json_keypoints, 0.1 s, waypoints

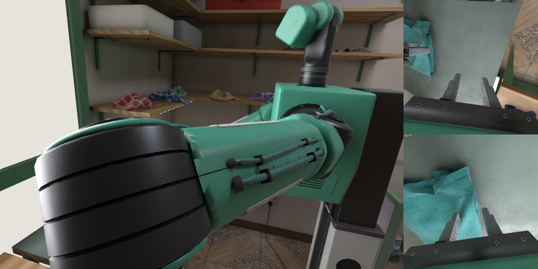R 496 54 846, 21 -8 -98, 4 100 -8, 46. L 495 279 906, 15 -42 -89, 5 91 -42, 41. Base. Camera 178 726 1387, 25 -93 -28, -96 -28 5
{"right": {"points": [471.2, 64.1, 963.1, 494.4, 21.4, 848.6, 497.3, 86.8, 843.6]}, "left": {"points": [477.4, 330.0, 1013.5, 496.6, 306.7, 893.5, 493.8, 251.8, 919.0]}, "base": [0.0, 0.0, 0.000]}

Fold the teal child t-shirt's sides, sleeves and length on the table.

{"right": {"points": [470.4, 61.9, 952.0, 492.8, 20.8, 836.8, 496.5, 86.3, 832.9]}, "left": {"points": [476.8, 330.1, 1013.0, 496.1, 307.4, 892.9, 493.2, 252.4, 918.1]}, "base": [0.2, 0.0, 0.000]}
